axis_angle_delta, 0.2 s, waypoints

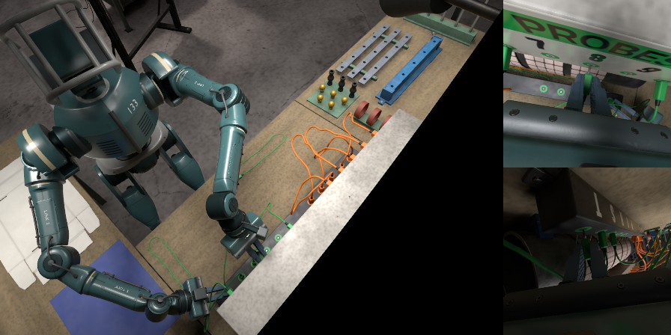R 635 -62 85, 32 80 -51, -93 38 0, 11. L 670 71 268, 50 5 -86, 10 -99 0, 11. Base. Camera 878 -32 1134, -43 26 -86, 65 76 -9

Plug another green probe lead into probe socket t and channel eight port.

right position: 0.0 0.0 -1.3; rotation: 0.88 -0.35 -0.31 0.1; gripper: 0.0
left position: 1.2 0.1 0.0; rotation: -0.20 -0.95 -0.23 0.1; gripper: 0.0
base: 0.0 0.0 0.0
